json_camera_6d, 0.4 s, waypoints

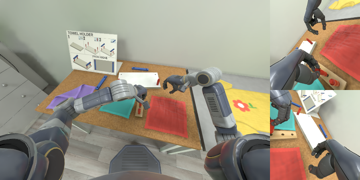R 214 -2 579, -2 59 81, -56 -68 48, 27, tips 15 26 124, 24 68 125, 6 68 126, -10 40 66, -21 39 59. L 34 60 544, 3 59 81, -63 64 -45, 3, tips 15 -37 124, 23 -56 125, 6 -55 125, -10 -40 60, -21 -40 54. Base. Head 0 52. Camera 1374, 0 -62 -79
{"right": {"position": [0.214, -0.002, 0.579], "rotation": [-0.830, 0.441, -0.343, -0.558, -0.678, 0.478], "gripper": 0.027, "thumb": [0.015, 0.026, 0.124], "index": [0.024, 0.068, 0.125], "middle": [0.006, 0.068, 0.126], "ring": [-0.010, 0.040, 0.066], "little": [-0.021, 0.039, 0.059]}, "left": {"position": [0.034, 0.060, 0.544], "rotation": [0.779, 0.492, -0.388, -0.626, 0.638, -0.448], "gripper": 0.003, "thumb": [0.015, -0.037, 0.124], "index": [0.023, -0.056, 0.125], "middle": [0.006, -0.055, 0.125], "ring": [-0.010, -0.040, 0.060], "little": [-0.021, -0.040, 0.054]}, "base": [0.000, 0.000, 0.000], "head": [0.001, 0.901]}

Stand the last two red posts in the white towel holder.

{"right": {"position": [0.213, -0.001, 0.578], "rotation": [-0.830, 0.441, -0.343, -0.558, -0.678, 0.478], "gripper": 0.027, "thumb": [0.015, 0.026, 0.124], "index": [0.024, 0.068, 0.125], "middle": [0.006, 0.068, 0.126], "ring": [-0.010, 0.040, 0.065], "little": [-0.021, 0.039, 0.060]}, "left": {"position": [0.034, 0.059, 0.542], "rotation": [0.774, 0.497, -0.392, -0.632, 0.634, -0.445], "gripper": 0.000, "thumb": [0.015, -0.044, 0.122], "index": [0.022, -0.052, 0.124], "middle": [0.006, -0.051, 0.123], "ring": [-0.010, -0.041, 0.058], "little": [-0.021, -0.041, 0.052]}, "base": [0.000, 0.000, 0.000], "head": [0.001, 0.901]}
